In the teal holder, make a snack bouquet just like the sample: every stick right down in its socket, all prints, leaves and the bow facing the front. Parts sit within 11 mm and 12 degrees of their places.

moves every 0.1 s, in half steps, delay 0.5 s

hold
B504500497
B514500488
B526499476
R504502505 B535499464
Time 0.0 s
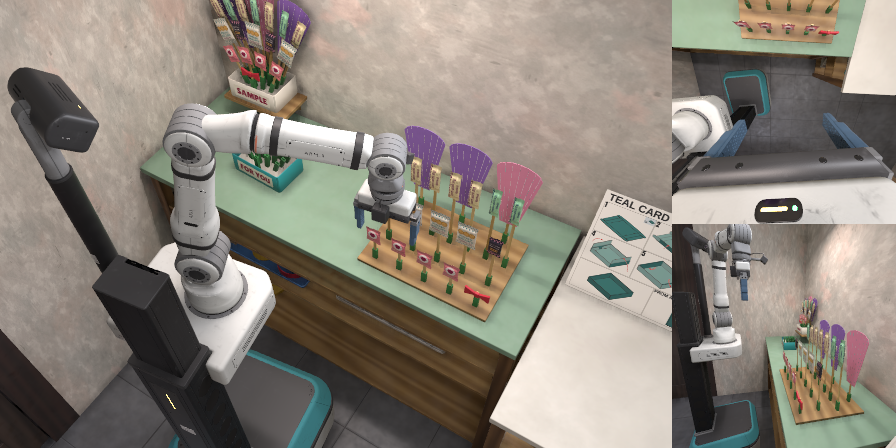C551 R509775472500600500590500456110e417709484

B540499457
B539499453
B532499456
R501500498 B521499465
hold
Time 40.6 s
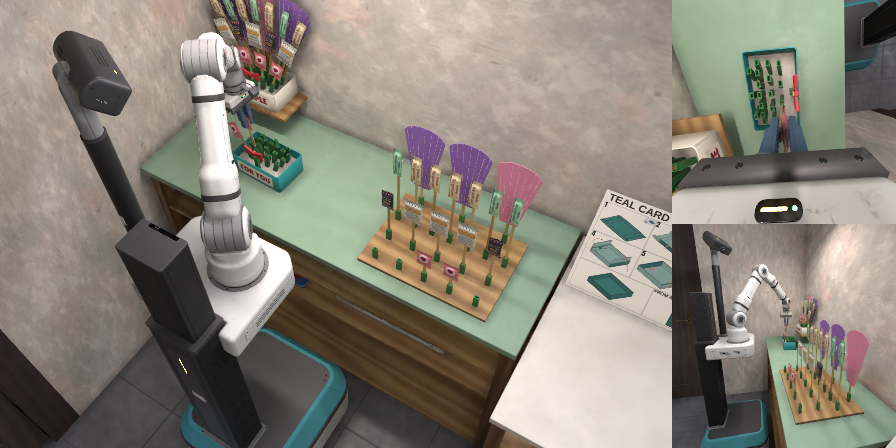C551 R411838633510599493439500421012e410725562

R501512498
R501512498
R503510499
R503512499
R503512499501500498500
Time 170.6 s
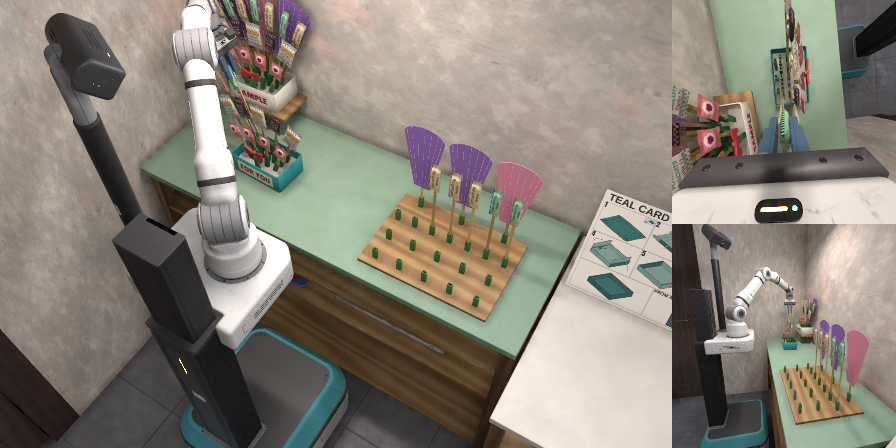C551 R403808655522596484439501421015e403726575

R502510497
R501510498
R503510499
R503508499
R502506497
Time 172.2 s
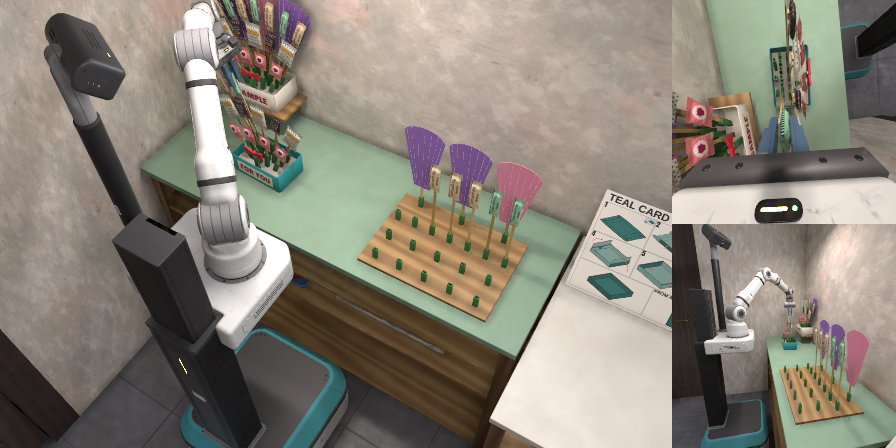C551 R404814654523596484439501421015e403727576

hold
hold
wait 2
R496484502
R493468505
R489452507
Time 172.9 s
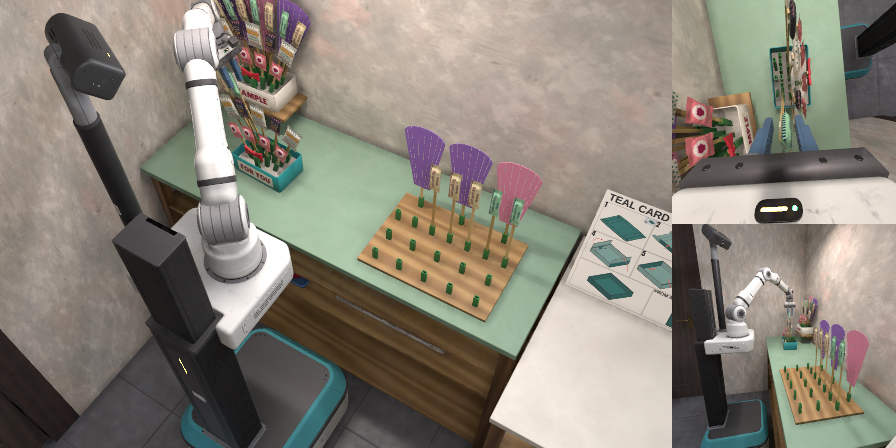C551 R404814654523596484439501421030e403727576

R488446509
R492450507
R500460500500500500507
R514468487
R529472478501500503500
R553478461
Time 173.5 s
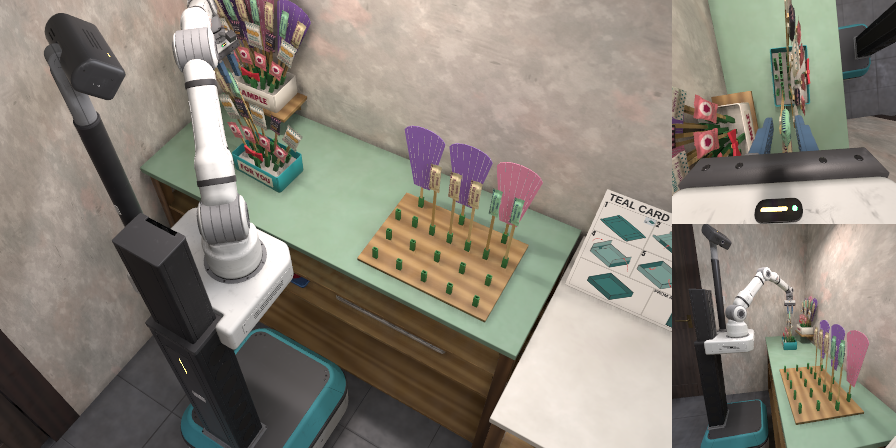C551 R403809655523596484439501421030e403726575

R571486449502500504500
R584492440502498504500
R588496436502498504500
R591500435502498504500
R591502435502500504500
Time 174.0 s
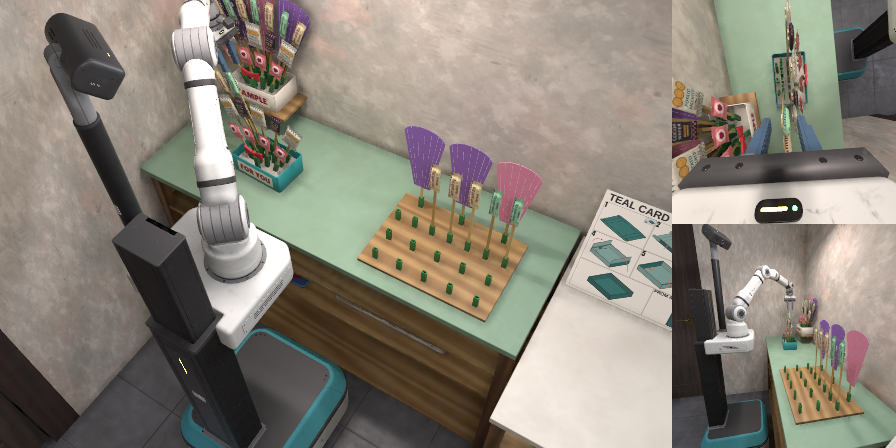C551 R404798653522596484439501421037e404723572

R591504435502500504500
R588504436502500504500
R590504437502498504500
R590504437502498504500
R590506437
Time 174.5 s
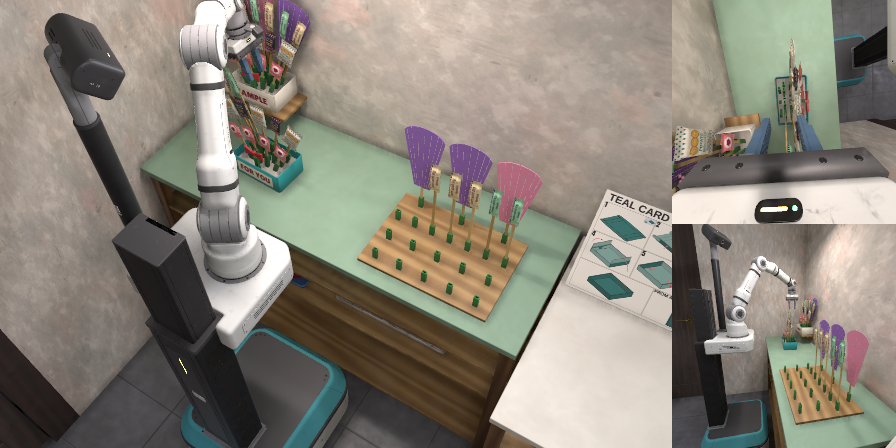C551 R426797638519597487440501420037e414712557

R590506437502500504500
R590504437
R591504435502498504500
R590504437503498502500
R590506437503498502500
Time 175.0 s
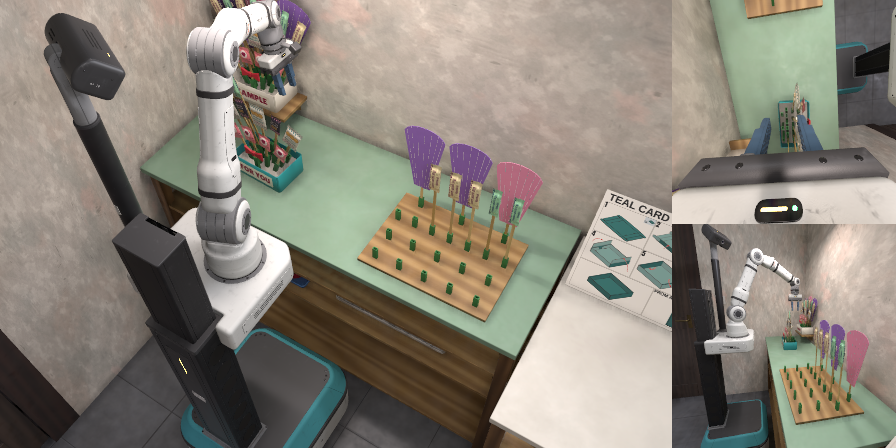C551 R450798622515598490441500419037e421706544

R590506437502500504500
R590504437502500504500
R590504437
R590506437501498503500
R590506437502498504500
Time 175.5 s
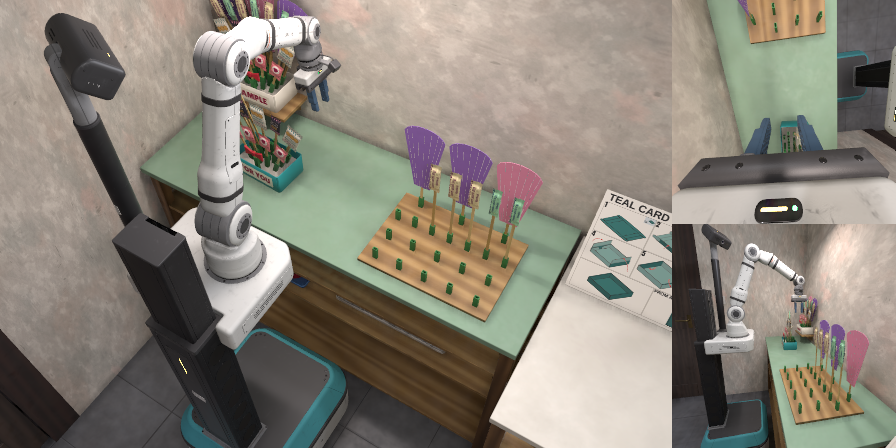C551 R473799605511599492442501419037e427703534

R593506436502498504500
R591504435502500504500
R590504437
R590506437502500501500
R590506437502498504500
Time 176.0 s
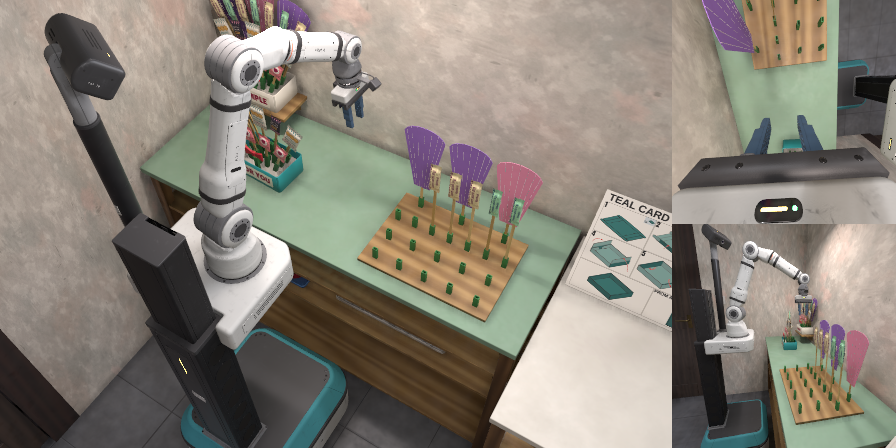C551 R497801589508600495442500418037e435703530

R590506437502498504500
R592508438502498504500
R584510443
R576512449502500501500
R557510462502500501500
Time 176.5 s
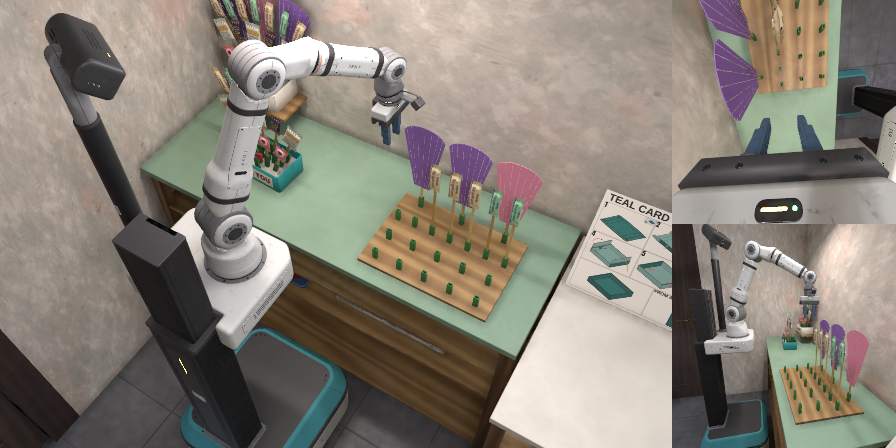C551 R521802572505600497443500418037e447706528

R539508477
R519504490
R506502497500500500500
hold
hold
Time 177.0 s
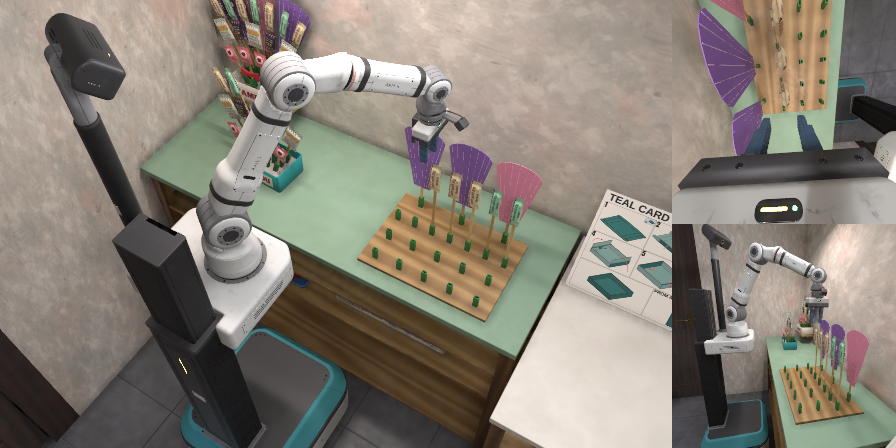C551 R544805557501600500444500417037e462713525

R499508502
R499520502
R500536500
R500546500
R500552500
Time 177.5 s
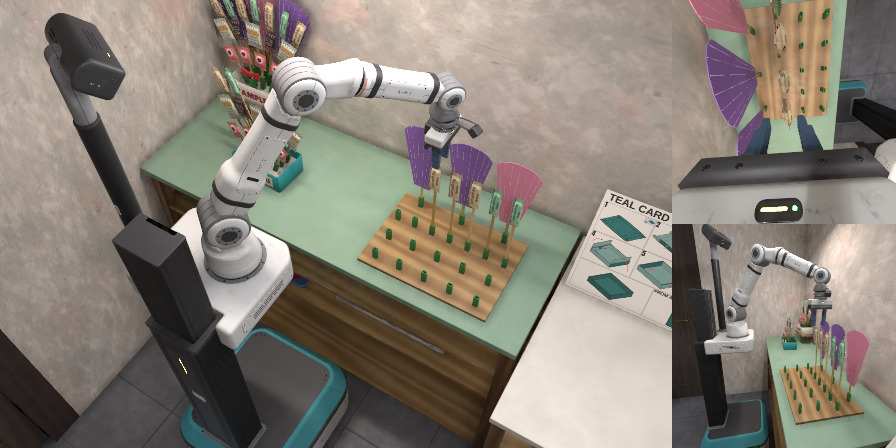C551 R549806553500600500444501417037e466715524

R500550500
R500540500
R500530500
R500514500
R500504500
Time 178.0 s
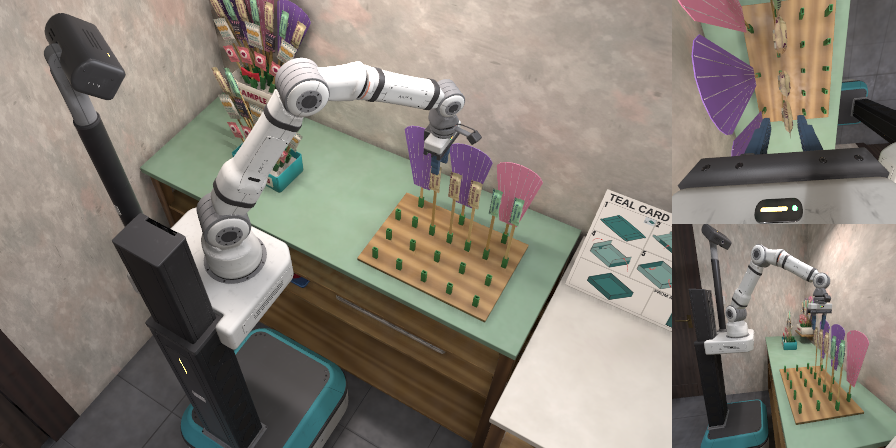C551 R549813554500600500444500417037e468717525

hold
R500498500500500500475
hold
R500500500
hold
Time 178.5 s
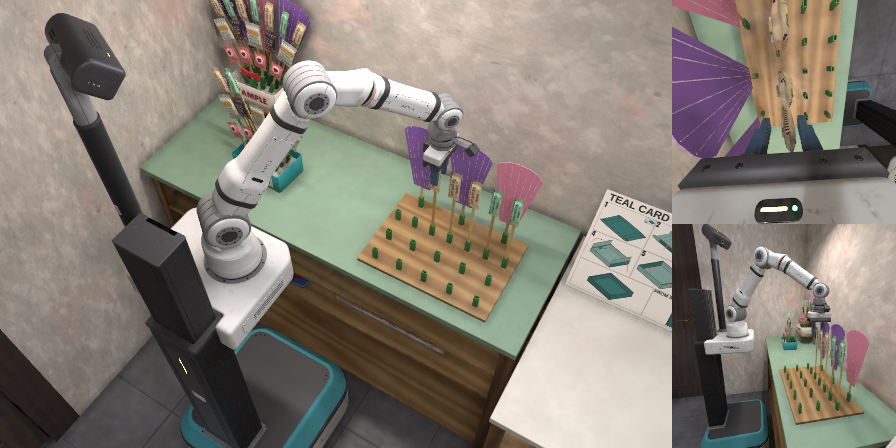C551 R549822554500600500444500417037e471719526

hold
hold
hold
R500498500500500500493
hold
hold
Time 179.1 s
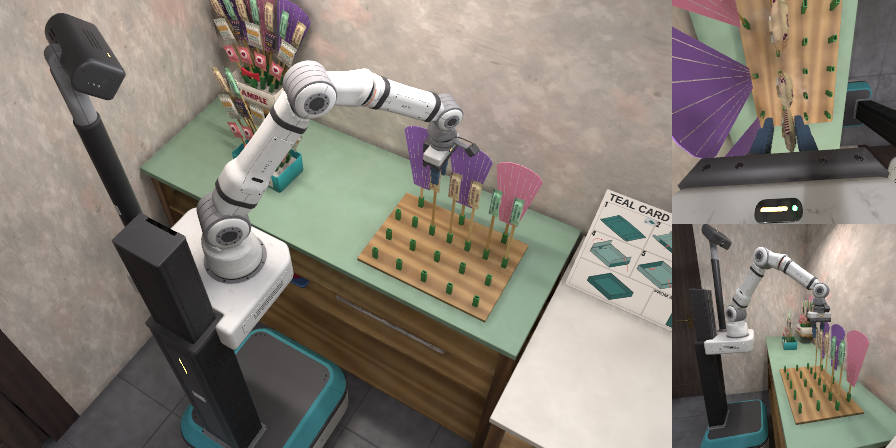C551 R549822554500600500444500417025e471719526

hold
R500486500
R498470499
R498454499
R497448501
R494452503
R485458510
R465464524
